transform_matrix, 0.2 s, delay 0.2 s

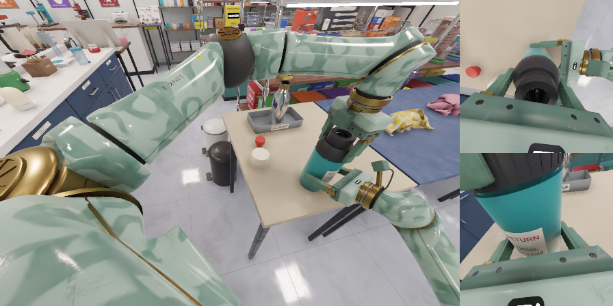R 591 48 65, 25 91 -32, 96 -26 1, 85. L 591 48 176, 0 0 -100, -55 -84 0, 84. Base. Camera 172 54 466, 51 47 -72, 68 -74 0
right matrix: 0.077 0.965 0.252 0.591 0.308 -0.264 0.914 0.048 0.948 0.007 -0.317 0.065; gripper: 0.085
left matrix: 0.835 -0.550 -0.004 0.591 -0.550 -0.835 -0.003 0.048 -0.002 0.004 -1.000 0.176; gripper: 0.084
base: 0.000 0.000 0.000

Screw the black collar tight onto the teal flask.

right matrix: 0.083 0.965 0.251 0.591 0.305 -0.264 0.915 0.048 0.949 0.000 -0.316 0.065; gripper: 0.075
left matrix: 0.124 -0.992 -0.002 0.591 -0.992 -0.124 -0.003 0.048 0.003 0.002 -1.000 0.175; gripper: 0.075
